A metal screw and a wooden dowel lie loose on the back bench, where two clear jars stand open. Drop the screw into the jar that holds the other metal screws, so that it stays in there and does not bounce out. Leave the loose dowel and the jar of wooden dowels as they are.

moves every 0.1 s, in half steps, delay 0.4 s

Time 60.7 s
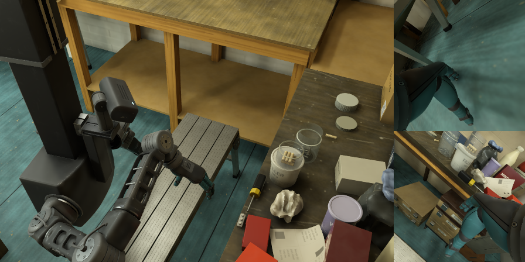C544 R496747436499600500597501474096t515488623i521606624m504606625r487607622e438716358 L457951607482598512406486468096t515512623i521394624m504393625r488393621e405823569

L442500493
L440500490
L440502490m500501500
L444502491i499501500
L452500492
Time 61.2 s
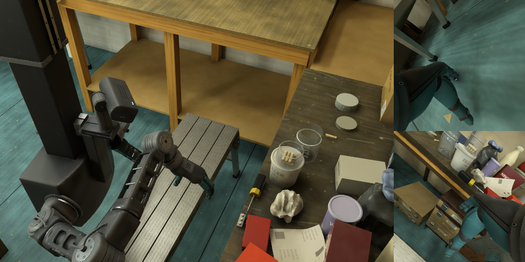C544 R496747436499600501597501474096t515488623i521606624m504606625r487607622e438716358 L442951605482598512406486468096t515512623i521394624m504393626r488393621e392822565

L458500493
L466502494
L474502496i500496499
L480502498i500495499
L486500498i500495498
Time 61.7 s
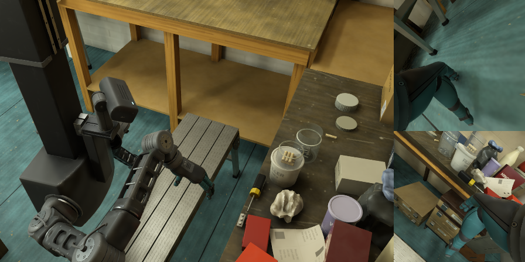C544 R496747436499600500597501474096t515488623i521606624m504606625r487607622e438716358 L428951602482598512406486468096t515512623i521398625m504394626r488393621e384821561

L492498498i500497499m501501500
L498492499
L504482499i500501500
L508472500i500502501
L510462503
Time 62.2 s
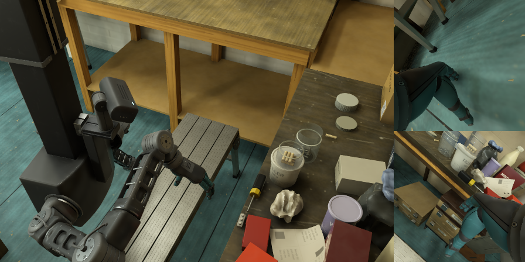C544 R496747436499600500597501474096t515488623i521606624m504606625r487607622e438716358 L423951601482598513406486468096t515512623i521393624m504393625r488393621e381820560

L511456504
L510464503
L508476500
L506488500
L502496499
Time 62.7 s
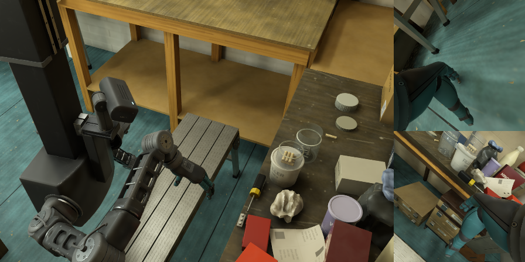C544 R496747436499600500597501474096t515488623i521606624m504606625r487607622e438716358 L424944602481597513406486468096t515512623i521394624m504394625r488393621e375814564

hold
hold
hold
hold
hold
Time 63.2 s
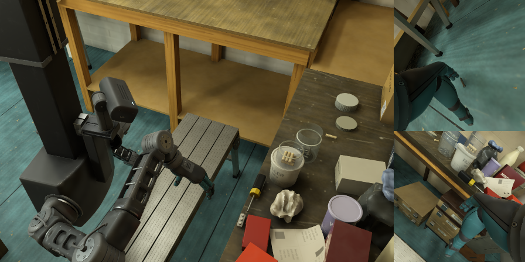C544 R496747436499600500597501474096t515488623i521606624m504606625r487607622e438716358 L426940602481597512406486469096t515512623i521394624m504394625r488393621e373812565

L502500501
hold
L501500502
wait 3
Li499500500m499509500r500504501
Li497500500m500535493r500526500
Li495500500m501554471r501559480
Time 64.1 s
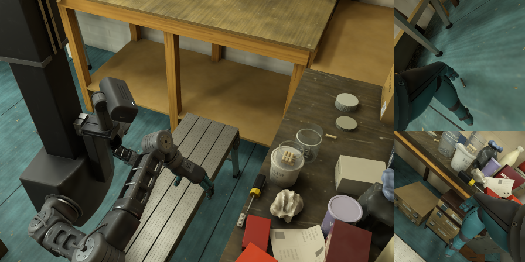C544 R496747436499600500597501474096t515488623i521606624m504606625r487607622e438716358 L426940602482597512406486469096t515512623i521394624m504394625r488393621e373812565

Lm502546454r502559454
Li497500500m502524463r503533449
Lr501506471
Lm500502493r501501491
Lm500500495r500500495
L502500501501496498500t500492501i500512501r500500496
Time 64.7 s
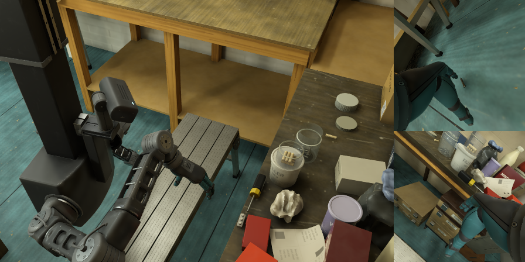C544 R496747436499600500597501474096t515488623i521606624m504606625r487607622e438716358 L426940602482597512406486469072t515512623i516395624m506455582r490460579e373812565

L506502502501482496500t500489501i500516500
L510504503500468494500t500487501i500515496
L513506504500454494500t500489496i500514484
L517506507502446492500t500489490i501512484e505544428
L518506510503442490500t501488483i502509489
